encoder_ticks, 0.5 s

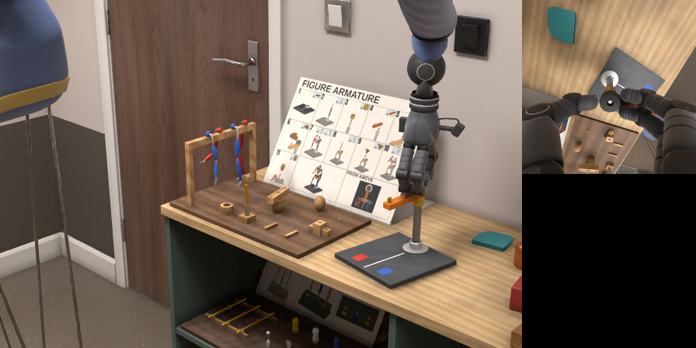R joints 78 57 -102 82 -67 -4 -75, 767 -550 157, 0 0 -100, -99 -16 0, 32, tips 0 -28 159, 15 26 160, -15 27 160. Torso joints 921. Base. Camera -769 -1289 825, 75 56 -35, 60 -80 -1
2936,2699,886,2976,1288,2008,1198,32,0,-28,159,15,26,160,-15,27,160,921,0,0,2048

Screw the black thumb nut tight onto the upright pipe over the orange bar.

2995,2690,786,2985,1331,2043,556,32,0,-28,159,15,27,160,-15,27,160,921,0,0,2048
